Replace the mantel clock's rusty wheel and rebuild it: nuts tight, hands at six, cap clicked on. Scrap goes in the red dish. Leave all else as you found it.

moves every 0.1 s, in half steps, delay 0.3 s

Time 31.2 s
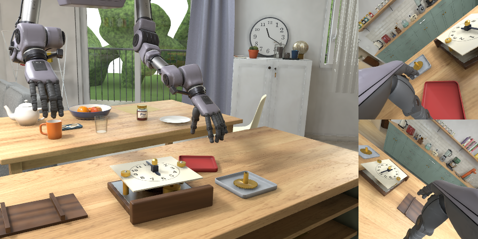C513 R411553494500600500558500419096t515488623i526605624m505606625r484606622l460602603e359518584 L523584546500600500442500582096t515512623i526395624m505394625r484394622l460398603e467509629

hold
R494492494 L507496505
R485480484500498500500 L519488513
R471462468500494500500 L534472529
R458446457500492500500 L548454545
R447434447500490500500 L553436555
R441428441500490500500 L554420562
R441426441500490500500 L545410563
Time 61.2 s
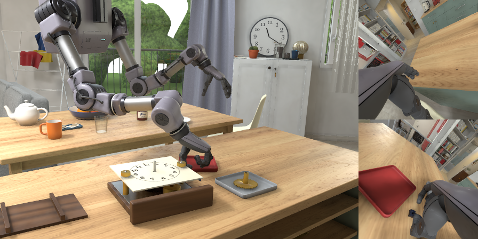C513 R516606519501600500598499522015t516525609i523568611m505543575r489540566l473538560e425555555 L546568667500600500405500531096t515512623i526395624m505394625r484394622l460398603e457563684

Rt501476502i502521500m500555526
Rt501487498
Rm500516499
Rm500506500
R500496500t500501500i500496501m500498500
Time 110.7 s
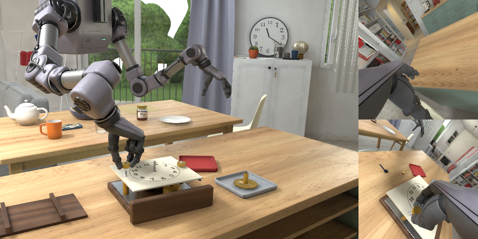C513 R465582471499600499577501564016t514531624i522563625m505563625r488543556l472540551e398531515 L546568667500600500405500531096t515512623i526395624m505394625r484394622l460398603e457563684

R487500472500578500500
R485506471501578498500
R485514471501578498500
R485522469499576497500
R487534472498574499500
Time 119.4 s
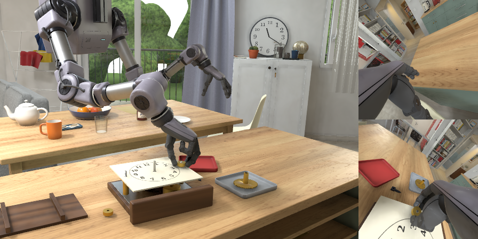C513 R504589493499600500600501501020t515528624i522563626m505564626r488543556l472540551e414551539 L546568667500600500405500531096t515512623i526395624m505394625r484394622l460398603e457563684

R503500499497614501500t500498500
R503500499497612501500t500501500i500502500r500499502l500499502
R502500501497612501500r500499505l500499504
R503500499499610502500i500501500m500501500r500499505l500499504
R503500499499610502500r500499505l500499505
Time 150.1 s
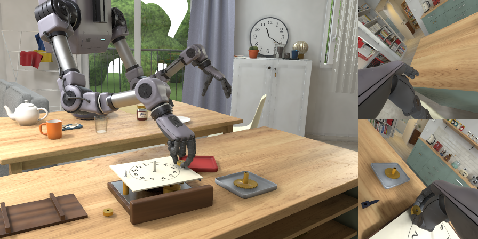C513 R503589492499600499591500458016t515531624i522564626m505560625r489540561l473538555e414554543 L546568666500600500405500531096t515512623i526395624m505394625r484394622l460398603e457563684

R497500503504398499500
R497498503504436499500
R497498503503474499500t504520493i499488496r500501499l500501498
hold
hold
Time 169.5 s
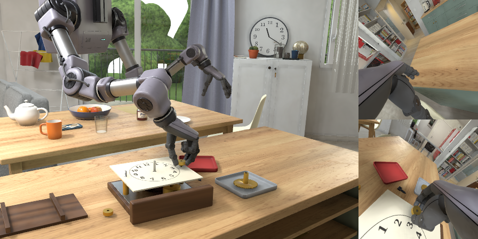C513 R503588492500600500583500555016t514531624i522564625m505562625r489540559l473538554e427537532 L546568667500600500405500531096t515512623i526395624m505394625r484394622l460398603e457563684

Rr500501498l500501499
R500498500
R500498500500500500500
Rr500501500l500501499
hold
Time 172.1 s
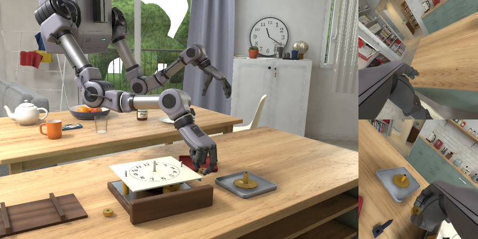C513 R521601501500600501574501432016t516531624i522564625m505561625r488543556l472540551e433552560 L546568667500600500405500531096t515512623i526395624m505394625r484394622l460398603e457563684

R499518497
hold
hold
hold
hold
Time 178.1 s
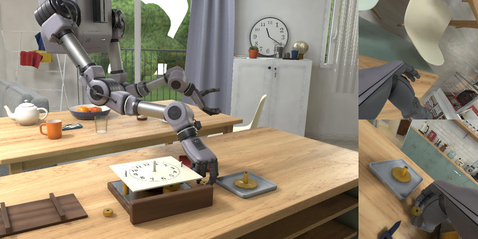C513 R521608501500600501569500427021t515528624i522565625m505563625r488543556l472540551e436551561 L548575663598494520495400498074t515498625i525409626m505408625r485408622l462407608e431571686

R501468503r500497507l501498506 L500512500t500490500i499511500m500511500r501511500l502509500
R508462518500492500500r500499505l500499505 Lt500490500i499511500m500511500r501511500l502510500
R516462538500482500500r500500504 Lt500491500i499511500m500511500r501511500l502510500
R527460561500470500500r500500502l500500502 Lt500490500i499506500l502510500
R536458579500462500500 Lt500491500i499506500m500505500r500505500l501505500
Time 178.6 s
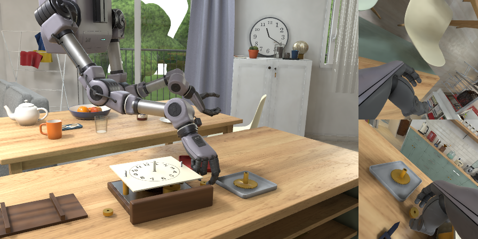C513 R522604502500600500569500428039t515520624i523574625m505574625r489540563l473538557e435551561 L548578663598494520495400498041t515482625i523426626m505426625r487425622l465422609e430571686

R542456589500456500500 Lt500496500i500504500m500504500r500504500l501505500
R542456589500456500500 Li500502500m500501500l501504500
R541458587500456500500 Lt501489497i499507498m500504499
R541460589502456501500 Lt500498500i500501500m500501500
R542462591502456501500
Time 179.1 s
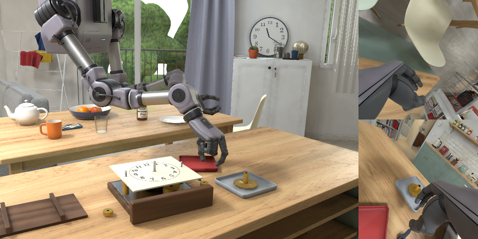C513 R530593520500600500588500452040t515519624i523574625m505574625r489540566l473538559e438552570 L548578663598494520495400498019t515470625i522437626m505437625r488436622l468434609e430571686

R542462589500456500500 Lt499504501
R541464589500456500500 Li500499500
R541464589502456501500
R544462592502456501500
R544462592502456501500
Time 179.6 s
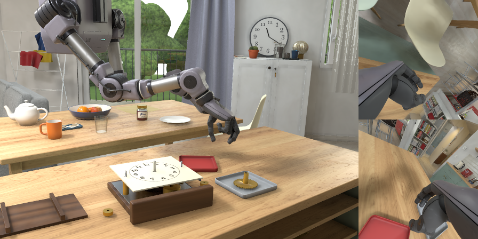C513 R540583543500600499599500489040t515519624i523574625m505574625r489540566l473538559e445547578 L548578663598494520495400498015t515468624i522438626m505438625r488437622l468436609e430571686

R542464591500454500500
R541466589501456498500
R541466589501456498500
R538468584502460501500
R530474566502468501500
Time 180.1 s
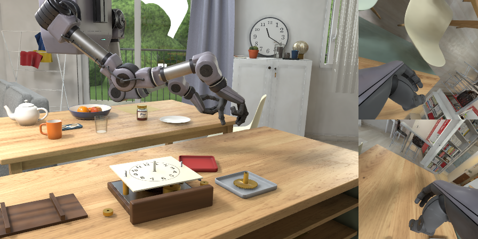C513 R551574566500600500596501529040t515519624i523574625m505574625r489540566l473538559e456536585 L548578663598494520495400498016t515469624i522438625m505438625r488437622l468436609e430571686

R522480546500476500500
R512490526
hold
hold
hold
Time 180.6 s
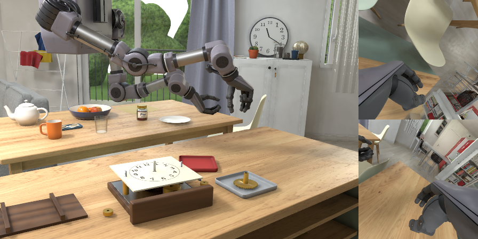C513 R559567583500600500583501556040t515519624i523574625m505574625r489540566l473538559e463523588 L548578663598494520495400498016t515469624i522438625m505438625r488437622l468436609e430571686

hold
B500499495
B499498486
B499497474
B498496463
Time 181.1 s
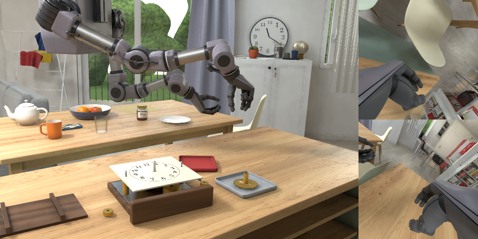C513 R559567584500600500583500555040t515519624i523574625m505574625r489540566l473538559e463524588 L548578663598494520495400498016t515469624i522438625m505438625r488437622l468436609e431571686

B498495454
B497494445
B497493437
B496492428
B496491424
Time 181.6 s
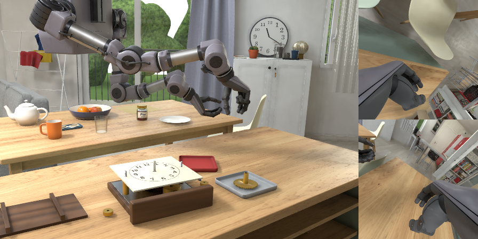C513 R549567563500600500589500545040t515519624i523574625m505574625r489540566l473538559e453524577 L548578643599494508494400499016t515469624i522438625m505438625r488437622l468436609e434571679

B496491419
B496491417
B496491415
B496490415
B496490418
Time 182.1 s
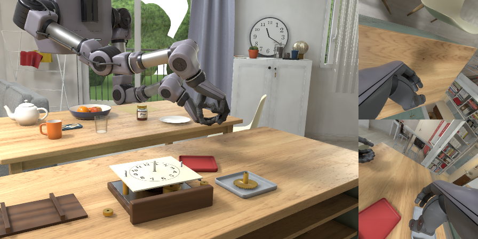C513 R520567522500600500598500520040t515519624i523574625m505574625r489540566l473538559e430524560 L539578600598494482494400500016t515469624i522438625m505438625r488437622l468436609e439571663

B496491418
L500500500499502502500 B496492423
B496492430
B497493438
R499500502500498500500 B497494445
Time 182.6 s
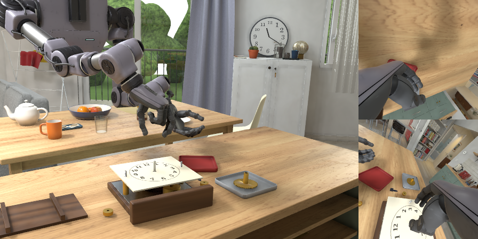C513 R475567487500600500600500491040t515519624i523574625m505574625r489540566l473538559e400524550 L516578555589495454495400502016t515469624i522438625m505438625r488437622l468436609e439571645

B498495454
R502500501500500500500 B498495463
B499497474
B499498485
hold
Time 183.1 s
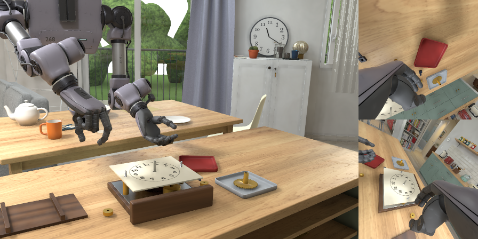C513 R439567471500600500596500472040t515519624i523574625m505574625r489540566l473538559e380524548 L493578530577495437496400503016t515469624i522438625m505438625r488437622l468436609e437571635

hold
hold
hold
hold
L496520501
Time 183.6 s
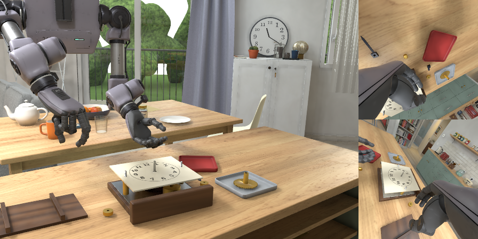C513 R432567469500600500595500468040t515519624i523574625m505574625r489540566l473538559e377524548 L489578526575495434496400503016t515469624i522438625m505438625r488437622l468436609e436571633

L491542497
L484566479500502500500
L480574461
L492558450500502500500
L511530451500502500500
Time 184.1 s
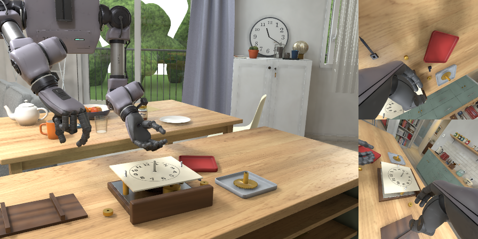C513 R432567469500600500595500468040t515519624i523574625m505574625r489540566l473538559e377524548 L488583525575495434496400503016t515469624i522438625m505438625r488437622l468436609e434571633

L525510460
L529502468
L528498474
L525498477
L515498486
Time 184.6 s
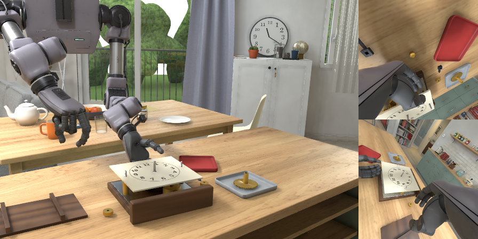C513 R432567469500600500595500468040t515519624i523574625m505574625r489540566l473538559e377524548 L489594514574494433496400504016t515469624i522438625m505438625r488437622l468436609e437569623

L506500496
hold
Lm500499500
Lt500498500i500502500m500501500r500502500l500502500
Lt500495500i499505500m500505500r500505500l501505500
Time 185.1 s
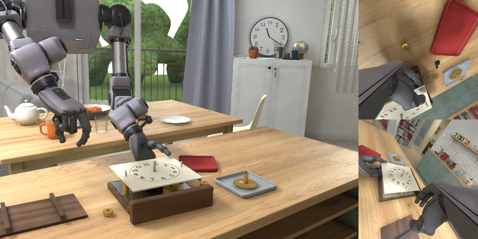C513 R432567469500600500595500468040t515519624i523574625m505574625r489540566l473538559e377524548 L493593510574495433496400503015t515469624i522438625m505438625r488437622l468436609e441568620

Lt500495500i499505500r500505500
Lt500495500i499506500m500505500r500506500l501505500
L500502500t500495500i499506500m500505500r500506500l501505500
Lt500495500i499506500m500505500r501506500l501505500
Lt500498500m500503500r500505500l501505500
Lt503478490i499512494m500505497r500504498l501505500
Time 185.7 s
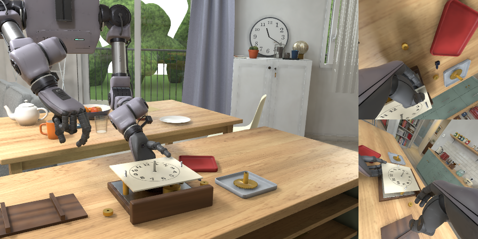C513 R432567469500600500595500468040t515519624i523574625m505574625r489540566l473538559e377524548 L493593510574495433496400503004t515463624i521444626m505444625r488444622l470442609e441568620

Lt507458474i498522487m500510493r501507497
L500500500497500497500t510447458i498529481m500515491r501509496
L500498500494500494500t510449460r501509496l500506498
L498498499492500493500i498531482r501510495l500506498
L499496497492500493500m500516491l500506498
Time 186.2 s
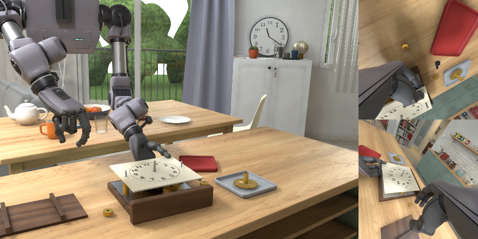C513 R432567469500600500595500468040t515519624i523574625m505574625r489540566l473538559e377524548 L493594510574495433496400503000t514460624i521447625m505447625r489447622l471448610e441568620

L501494498490500492500t512450461l500505498
L500492500490500492500m500515491r501509496l500504499
L500488500490500492500
L500484500492500493500l499503499
L501480498494500494500t513449460l499505498
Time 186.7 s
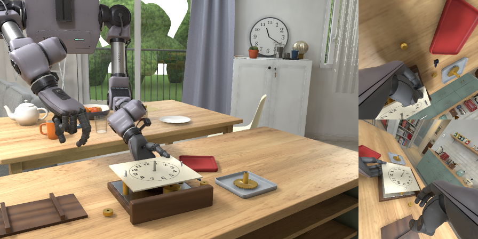C513 R432567469500600500595500468040t515519624i523574625m505574625r489540566l473538559e377524548 L493593510573485433489401510000t513460623i521448625m505447625r489448622l471449609e439568622

L501478498495500496500l499504498
L500476500l499504499
L500474500l499503499
L500474500m500514492l499502499
L501474498l499503499
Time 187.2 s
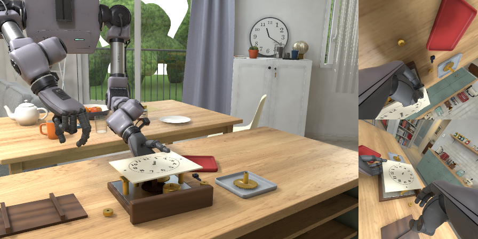C513 R432567469500600500595500468040t515519624i523574625m505574625r489540566l473538559e377524548 L493588510572478434483402514000t514460624i521448625m505447624r489448622l471450609e437568622

L501478498496500501500l498503499
L501482498l498502499
L502490501l498503499
Ll498502499
Ll498502499
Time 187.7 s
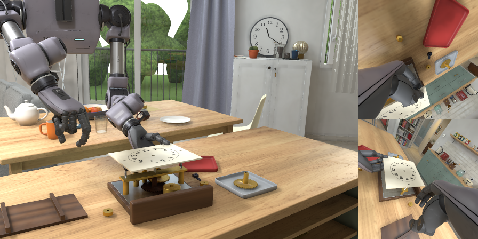C513 R432567469500600500595500468040t515519624i523574625m505574625r489540566l473538559e377524548 L493582510572478434484403515000t514460624i521448625m505447624r489448622l471449609e437568622

Lt513449460l498502500
L500498500l498501500
L508488503l498501500
L520476505r501509495l498503499
L540472512l498502499
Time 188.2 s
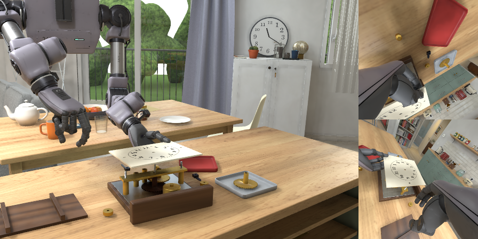C513 R432567469500600500595500468040t515519624i523574625m505574625r489540566l473538559e377524548 L493581510572477434484403515000t514460624i521448625m505447625r489448622l471449609e437568623

L559474519l498502499
L568482522r501508496l497501500
L568488522l497500500
L557492518l497501500
L542496513l497501500
